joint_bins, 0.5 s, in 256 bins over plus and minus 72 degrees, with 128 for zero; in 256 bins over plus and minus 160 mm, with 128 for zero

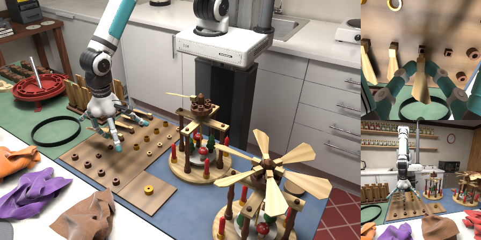R joints 4 42 95 1 41 41, 652 -42 920, 0 1 -100, 69 -72 0, 157, tips 0 -124 123, 112 -36 129, 7 9 148, -72 99 125, -11 -4 148. Torso joints 753. Base. Camera 1142 616 1509, -66 -49 -57, -58 81 -2

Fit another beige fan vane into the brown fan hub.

123 108 134 131 142 71 229 128 128 128 128 128 128 128 128 128 128 128 128 128 128 128 128 128 128 128
